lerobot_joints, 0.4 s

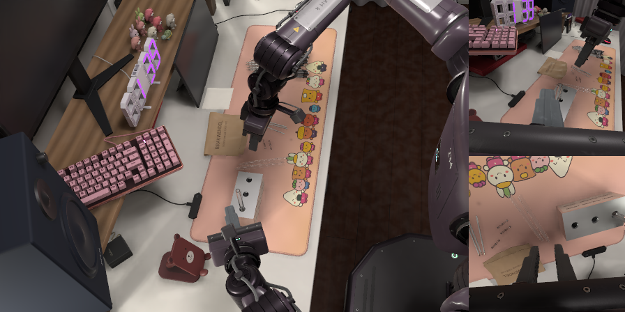R joints 113 37 -113 102 -67 8 -16, 531 -134 884, 20 10 -97, 13 98 13, 22. L joints 96 69 -114 114 -5 17 -103, 536 92 935, 41 -85 -34, -90 -43 0, 0. Torso joints 620. Base. Camera 309 517 1837, 23 -52 -82, -97 -22 -13
{"right_j1.pos": 113.1, "right_j2.pos": 37.2, "right_j3.pos": -112.7, "right_j4.pos": 102.3, "right_j5.pos": -67.3, "right_j6.pos": 8.1, "right_j7.pos": -16.1, "right_grip.pos": 20, "left_j1.pos": 96.0, "left_j2.pos": 68.6, "left_j3.pos": -114.0, "left_j4.pos": 113.9, "left_j5.pos": -5.0, "left_j6.pos": 17.1, "left_j7.pos": -102.6, "left_grip.pos": 0, "t1.pos": 620.2, "forward.pos": 0.0, "left.pos": 0.0, "turn_left.pos": 0.0}

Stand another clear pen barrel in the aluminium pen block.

{"right_j1.pos": 110.7, "right_j2.pos": 27.3, "right_j3.pos": -120.2, "right_j4.pos": 88.2, "right_j5.pos": -69.7, "right_j6.pos": 18.6, "right_j7.pos": -44.9, "right_grip.pos": 20, "left_j1.pos": 96.1, "left_j2.pos": 68.7, "left_j3.pos": -114.0, "left_j4.pos": 114.0, "left_j5.pos": -5.0, "left_j6.pos": 17.1, "left_j7.pos": -102.7, "left_grip.pos": 0, "t1.pos": 620.2, "forward.pos": -0.1, "left.pos": 0.3, "turn_left.pos": 0.0}
